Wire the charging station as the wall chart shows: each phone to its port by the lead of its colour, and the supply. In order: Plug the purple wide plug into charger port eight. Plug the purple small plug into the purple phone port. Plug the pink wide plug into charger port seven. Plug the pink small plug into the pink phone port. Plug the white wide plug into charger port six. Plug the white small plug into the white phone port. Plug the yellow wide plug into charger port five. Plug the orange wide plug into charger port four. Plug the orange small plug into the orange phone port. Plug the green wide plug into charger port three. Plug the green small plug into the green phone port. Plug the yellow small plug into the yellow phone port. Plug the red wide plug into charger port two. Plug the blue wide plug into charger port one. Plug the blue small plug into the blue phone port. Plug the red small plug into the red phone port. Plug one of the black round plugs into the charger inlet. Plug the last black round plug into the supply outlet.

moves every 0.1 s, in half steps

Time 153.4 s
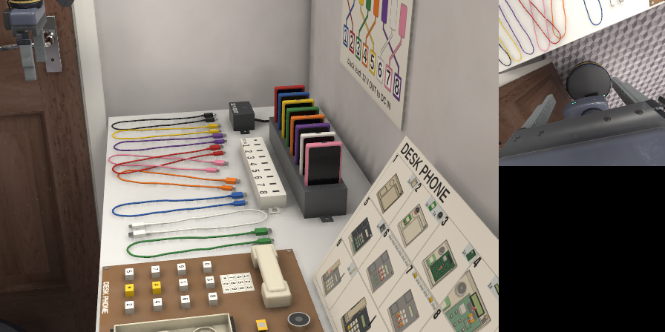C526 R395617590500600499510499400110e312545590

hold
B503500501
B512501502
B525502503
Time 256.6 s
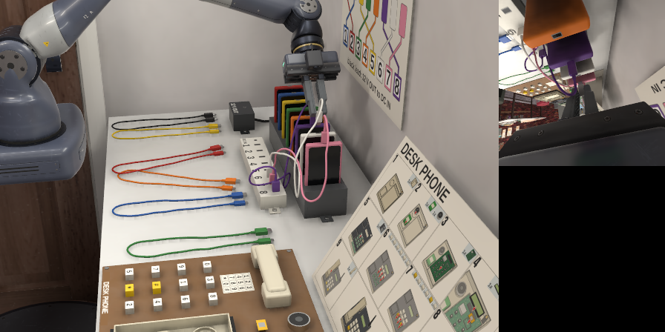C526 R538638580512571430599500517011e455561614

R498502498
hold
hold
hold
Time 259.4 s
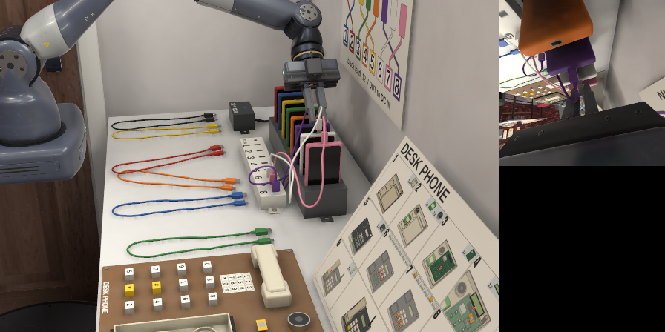C526 R538642579511571430599500516011e456563613

R500510500
R500512500
R498514500
R498518498
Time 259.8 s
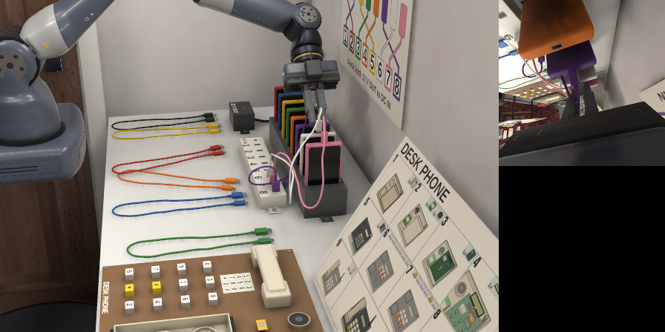C526 R538643580512570429599499516011e457564614

R498520498
R500522498
R500522500
hold
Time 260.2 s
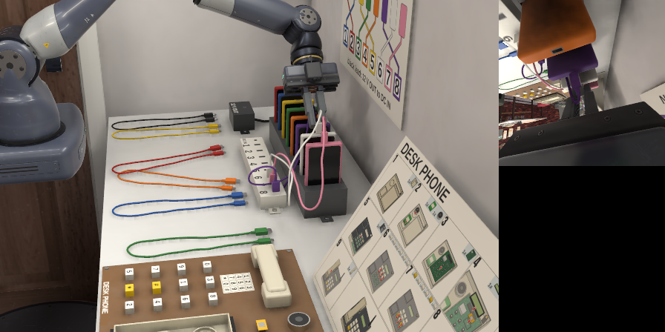C526 R538644580512570429599499516011e457564614

hold
hold
R500508498502500500500
R500500500500500500510
hold
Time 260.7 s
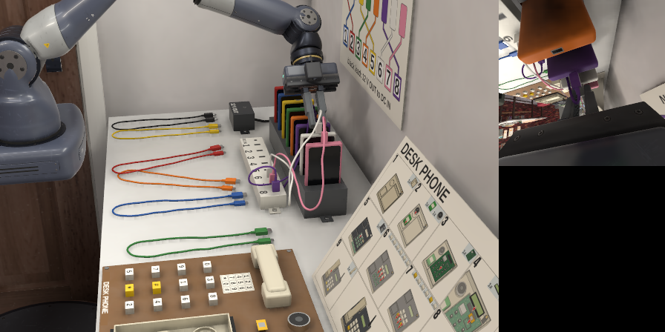C526 R538644580512570429599500516017e457564614

R500498500
hold
hold
hold
R496490508500500498504
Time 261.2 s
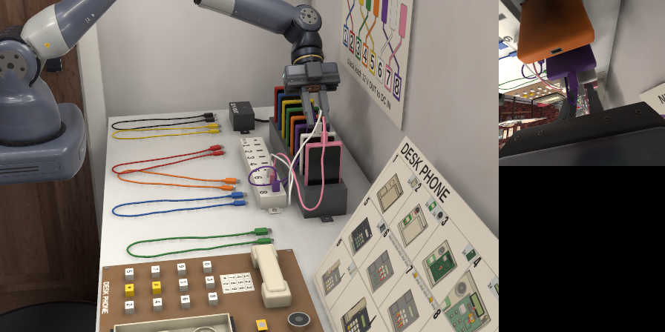C526 R539644580512570429599500516022e457564614

R495474520
R494444534500498498500
R492418540498492496500
R496398534494480496500
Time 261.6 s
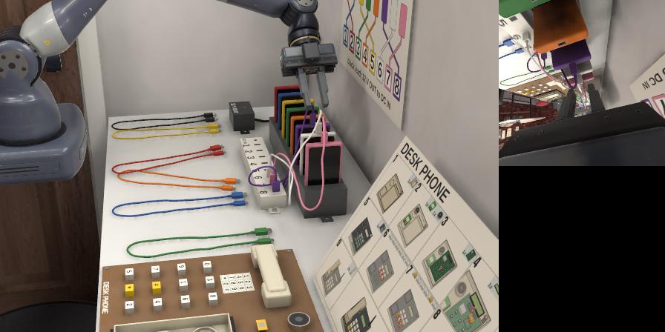C526 R538633586515569429598498519026e452558617

R499388522488468501500
R495398518480458507500
R489418521475454515500
R479446531473454521500
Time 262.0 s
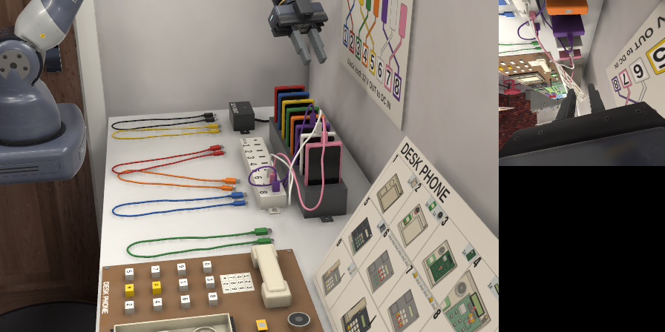C526 R537614591531562428590504543026e440546618

R472476537471454525500
R468496539471454529500
R468508539471458531500
R470518539471458531500
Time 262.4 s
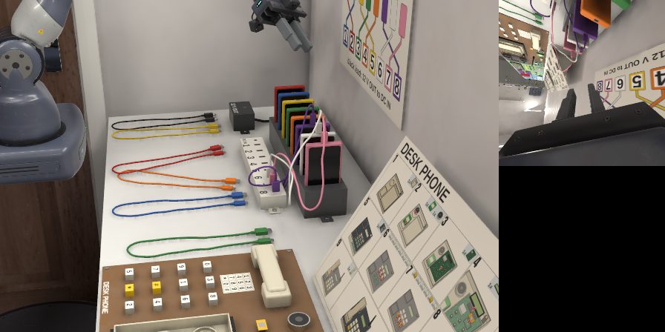C526 R531610600545554429564537568026e432540621

R470522539469458531500
R470522537469458531500
R470524537469458531500
R470524537469460529500
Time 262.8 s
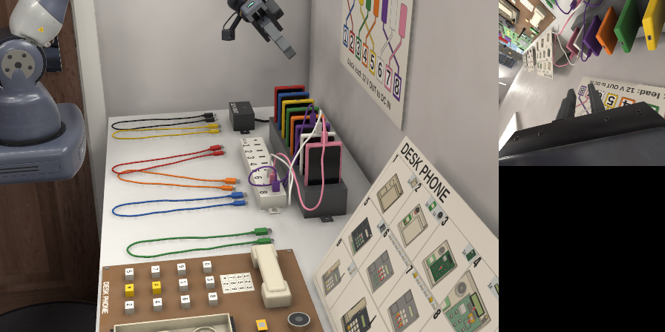C526 R524615609555549433528565571026e427537624

R470524539469458529500
R470524539469456529500
R470524537469458527500
R470524539469458527500
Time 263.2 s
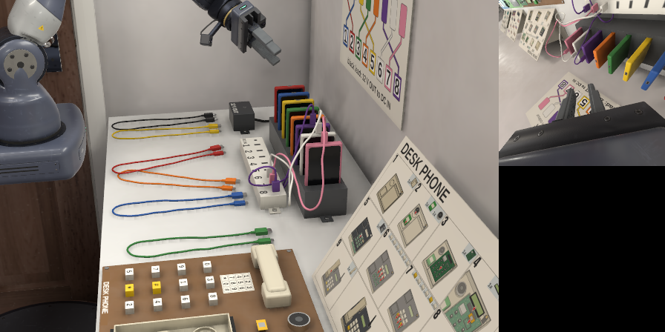C526 R518620618565547441491583556026e423536626

R470526541467456528500
R470526541467456526500
R470526541467456526500
R470524541467456524500
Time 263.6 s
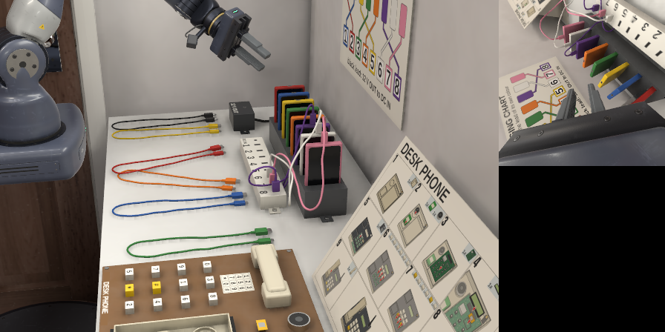C526 R512626628574547452460588525026e420535628

R468526541465456524500
R468526541465456522500
R468526541465456522500
R468526543467454522500
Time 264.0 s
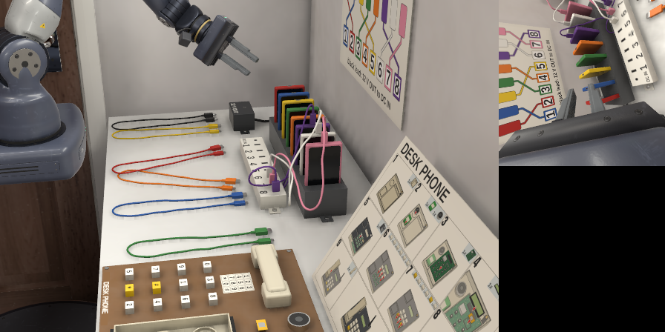C526 R505632637580549465443581485026e417534631

R468526541467454520500
R468528541465456518500
R468528543465454518500
R466528544465452516500
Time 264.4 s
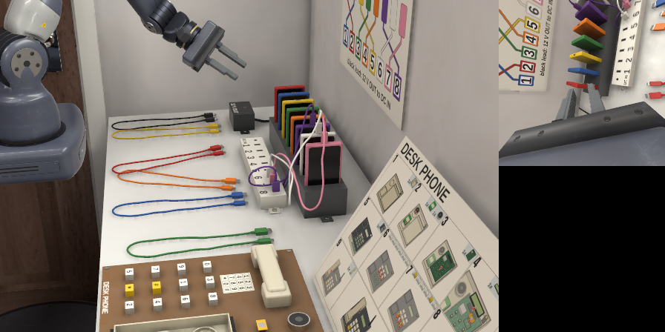C526 R498638647582553479445563445026e415534633

R466528542467454514500
R466528544465452514500
R466528546465452514500
R464528544466452512500
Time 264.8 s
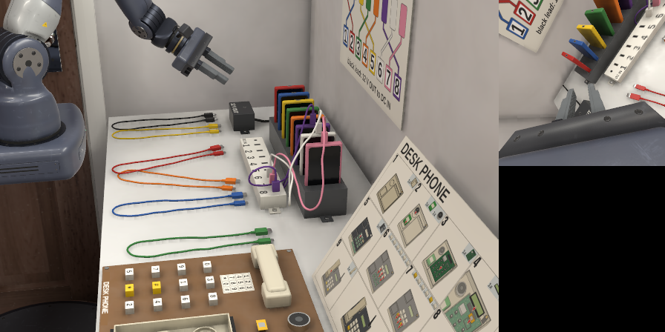C526 R490644657581558494466539415026e414535636

R462530548466450510500
R460534550466450510500
R458542552466452510500
R460554552470458509500
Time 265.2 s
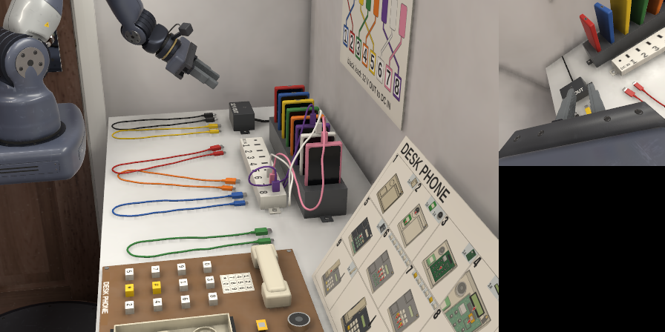C526 R482652668577564508499513401026e414537641

R468562549476466509500
R483564533484480509500
R499558516490492508500
R504542506
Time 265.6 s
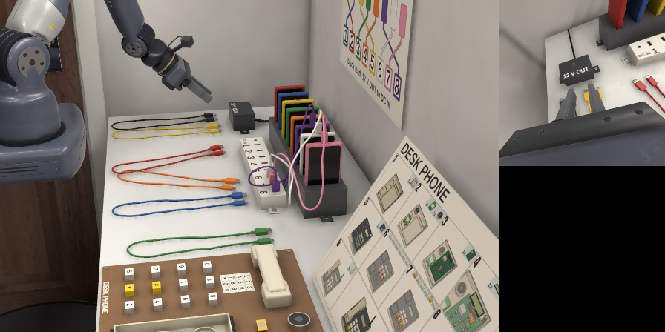C526 R478666676571570511515500401026e419544651

R504524502
R502510498
hold
hold
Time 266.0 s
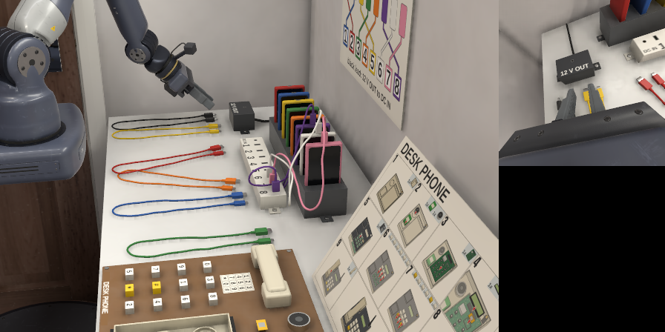C526 R478669676570570511515500401026e421547653

hold
hold
hold
R500498496
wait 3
R500508498
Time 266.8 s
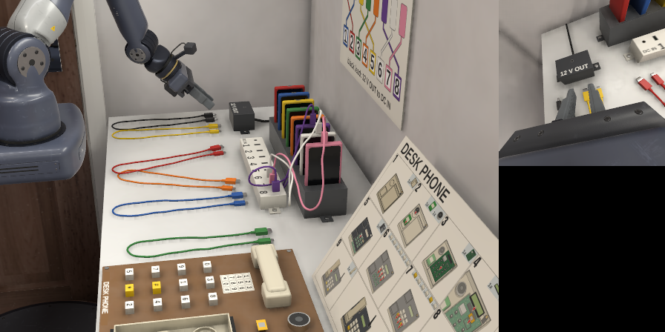C526 R478670676570570511515500401026e421547652

R500518496
R500532496
R500538498
R500540498500502500500
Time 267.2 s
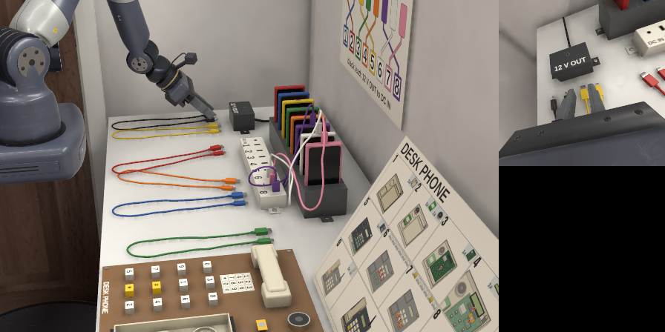C526 R479677676570570510515500401026e425552656

R498538496
R498532496
R500524498
R500514498
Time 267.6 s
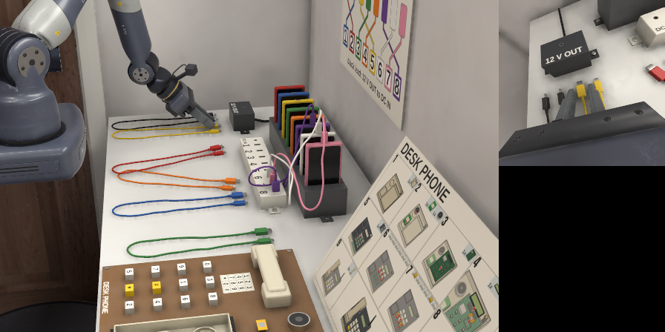C526 R479683676570570510514500401026e428558660

R500508498
hold
R500502498500500502474
hold
